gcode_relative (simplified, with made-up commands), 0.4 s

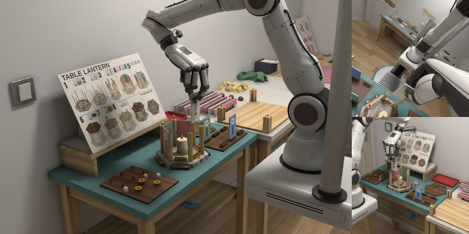R 481 10 264, -5 -1 -100, -100 -2 5, 0, tips 21 56 176, 34 77 178, 9 77 177, -14 61 80, -31 59 75. Base. Camera -338 1160 720, 58 -73 -35, -79 -61 -3

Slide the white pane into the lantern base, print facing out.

G91 G1 X0.1 Y1.3 Z-18.3 A0.0 B0.1 C0.1 S0.0
